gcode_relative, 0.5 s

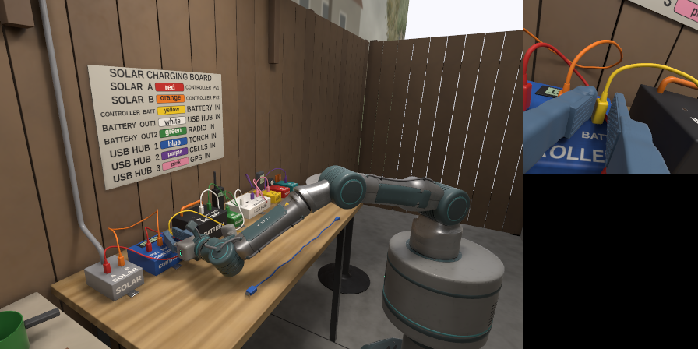R 634 651 76, 100 1 -4, 1 -100 1, 18. Base. Camera -155 1108 513, 65 -71 -27, -74 -67 0

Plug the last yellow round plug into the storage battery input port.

G91 G1 X-33.1 Y-33.5 Z52.3 A0.9 B8.0 C-0.7 S21.5
